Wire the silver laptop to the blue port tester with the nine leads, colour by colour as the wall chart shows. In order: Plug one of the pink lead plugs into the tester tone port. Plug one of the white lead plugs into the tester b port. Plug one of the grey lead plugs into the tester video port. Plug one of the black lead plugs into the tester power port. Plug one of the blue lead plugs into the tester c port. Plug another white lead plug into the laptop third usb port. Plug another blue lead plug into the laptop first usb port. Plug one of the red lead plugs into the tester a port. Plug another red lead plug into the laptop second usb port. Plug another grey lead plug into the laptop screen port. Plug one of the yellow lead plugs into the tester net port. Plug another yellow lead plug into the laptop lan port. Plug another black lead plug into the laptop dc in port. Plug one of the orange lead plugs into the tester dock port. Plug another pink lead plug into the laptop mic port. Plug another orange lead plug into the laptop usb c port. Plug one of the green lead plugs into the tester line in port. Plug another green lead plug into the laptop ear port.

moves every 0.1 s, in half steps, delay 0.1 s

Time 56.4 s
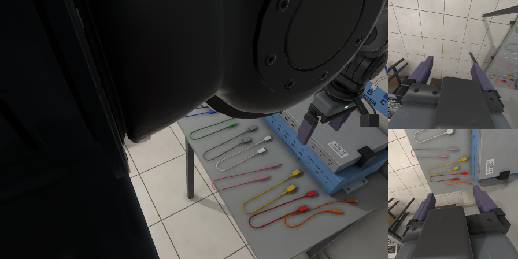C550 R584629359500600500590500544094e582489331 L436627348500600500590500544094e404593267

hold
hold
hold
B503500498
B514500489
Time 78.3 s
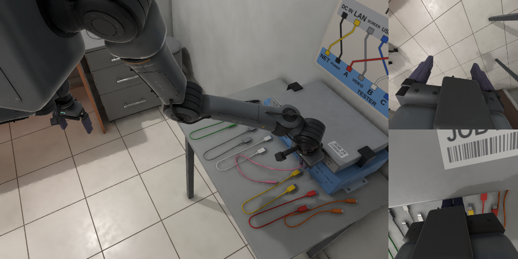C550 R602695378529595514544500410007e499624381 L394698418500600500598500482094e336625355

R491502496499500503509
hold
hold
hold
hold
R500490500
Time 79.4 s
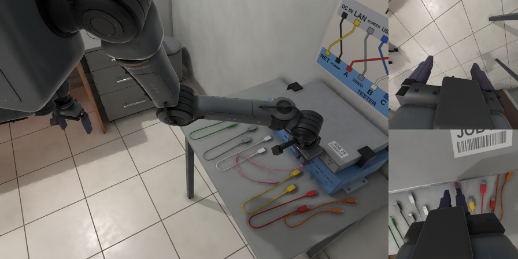C550 R597687380528595514544500410016e494625380 L394698418500600500598500482094e336625355

R436484564498494501500
R434484568499494503500
R436482567501496502500e449504493
R436484564500496500500e452504491
R442488557500494500500
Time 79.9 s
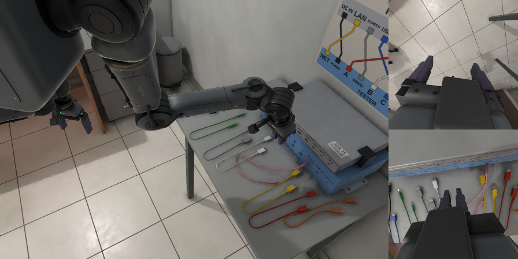C550 R579682397527595514548500412016e479628378 L394698418500600500598500482094e336625355

R452490547
R468490534501498502500
R481494521
R490498512500498500500
hold
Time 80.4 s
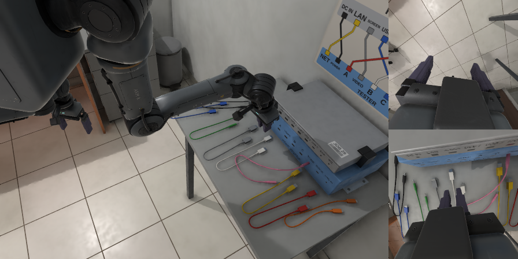C550 R569680407527595515550500414016e472629374 L394698418500600500598500482094e336625355

hold
R500498500
hold
hold
hold
R512514505500502500509
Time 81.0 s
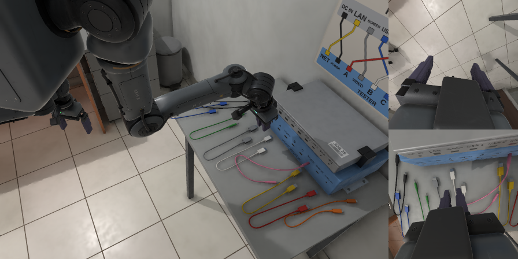C550 R568679407527595515551500414016e472629373 L394698418500600500598500482094e336625355

R524528512
R535544520501502497500
R538556521501504497500
R527564518
R515564508
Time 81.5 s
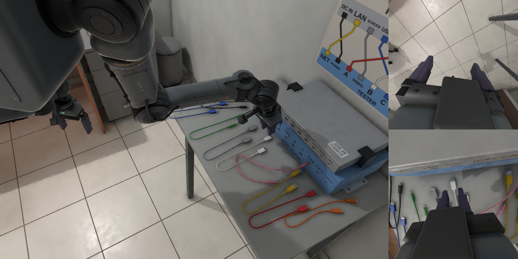C550 R576691412527595515549500413025e476627383 L394698418500600500598500482094e336625355

R504556503
R500544500501500497500
R500530500
R500520500
R500510500
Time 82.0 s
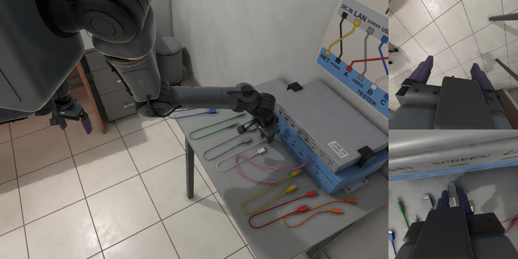C550 R577703413528595515549500413025e478625387 L394698418500600500598500482094e336625355

hold
hold
hold
hold
R500500500500500500475
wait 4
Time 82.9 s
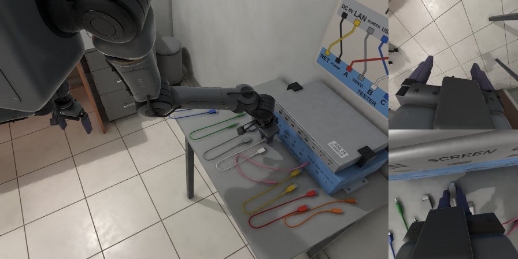C550 R577704413529595515549500413016e478625387 L394698418500600500598500482094e336625355

hold
R500490500
R500470500
R501448497
R503432494
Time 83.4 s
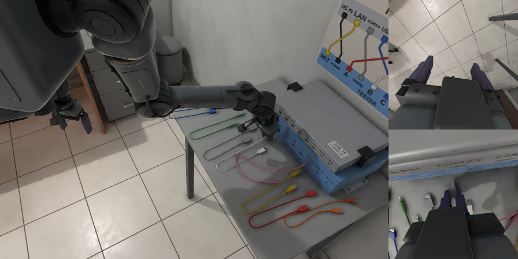C550 R577699412529595515548500413015e478625386 L394698418500600500598500482094e336625355

R511438478e506504486
R524462456500504500500
R533484438500506500500
R538496429500506500500
R534510440500506500500
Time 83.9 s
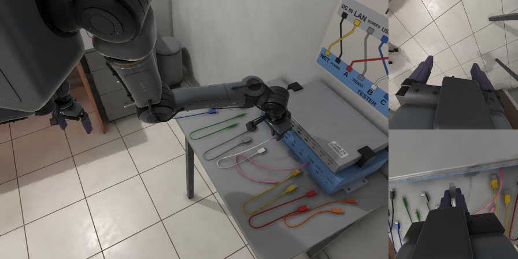C550 R583688401529595515546500411015e479626382 L394698418500600500598500482094e336625355

R526524464
R517528485
R509524495
R504516500
R502508499
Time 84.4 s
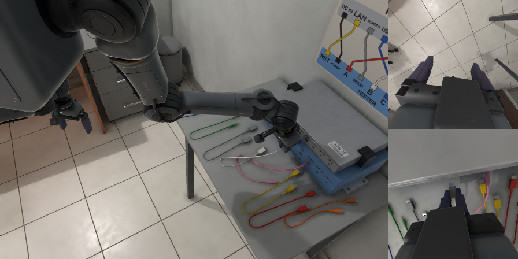C550 R588694394529595514544500410015e485626383 L394698418500600500598500482094e336625355

hold
R500500500
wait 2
R504500503
R509500504502500499500
R512500505
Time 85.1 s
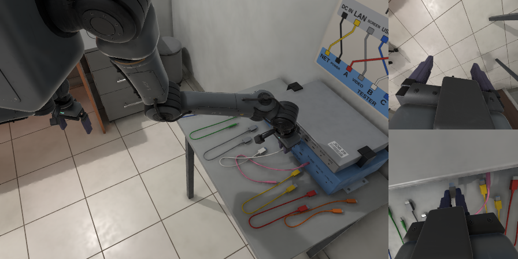C550 R589695395530594514544500410015e485626383 L394698418500600500598500482094e336625355

R509500504
R512498505499500498500
R515494508501500497500
R521492510501500497500
R526490511502500495500
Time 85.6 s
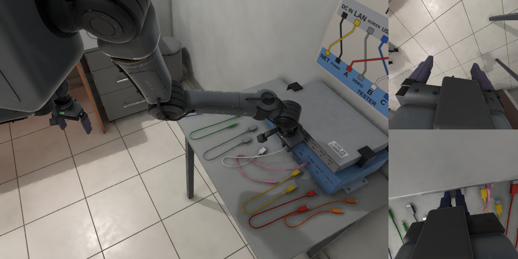C550 R591695396530594515544500410015e488625384 L394698418500600500598500482094e336625355

R528488510
R531488511
R525486510501500493500
R522488509
R511492503502500495500
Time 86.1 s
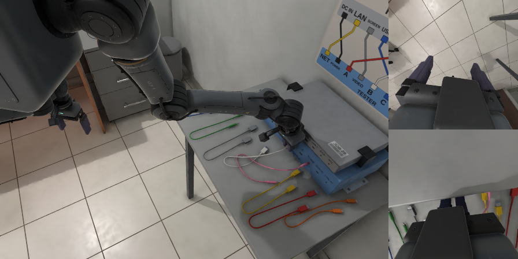C550 R593695397530594514544500410015e490624384 L393698417500600500598500482094e336625355

R501498497500500500500
R496500497
R496500497500500500500
R496500497
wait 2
R495500496500500500510
